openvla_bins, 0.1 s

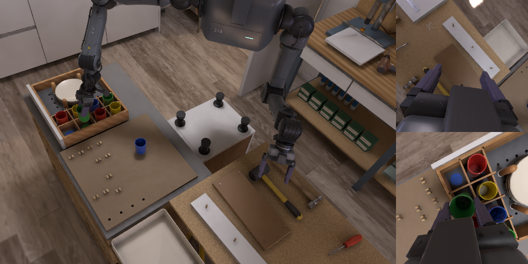R -572 -110 1646, -41 67 62, -38 -74 55, 56. L 294 174 1301, -21 91 36, -97 -24 5, 94. Camera 1443, 11 -62 -78

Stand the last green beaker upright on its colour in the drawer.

128 129 130 128 129 129 135 128 128 128 128 128 128 255
